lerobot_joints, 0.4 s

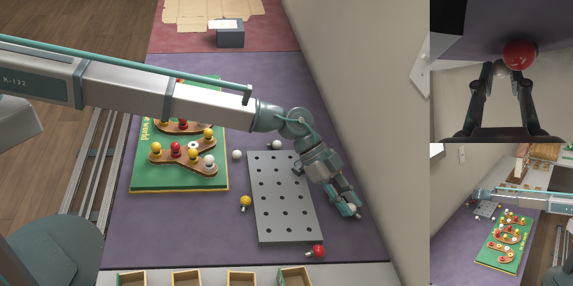R joints 52 78 170 170 -52 -46 -109, 515 -801 790, -9 -81 -58, 99 -10 0, 24. Torso joints 593. Base. Camera -62 -899 1457, 54 49 -69, 67 -74 0
{"j1.pos": 51.8, "j2.pos": 78.4, "j3.pos": 169.8, "j4.pos": 169.8, "j5.pos": -52.0, "j6.pos": -46.3, "j7.pos": -109.4, "grip.pos": 25, "t1.pos": 592.9, "forward.pos": 0.0, "left.pos": 0.0, "turn_left.pos": 0.0}

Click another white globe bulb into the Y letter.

{"j1.pos": 51.9, "j2.pos": 84.1, "j3.pos": 145.2, "j4.pos": 145.2, "j5.pos": -33.3, "j6.pos": -56.0, "j7.pos": -121.9, "grip.pos": 0, "t1.pos": 592.9, "forward.pos": 0.1, "left.pos": 0.1, "turn_left.pos": 0.0}
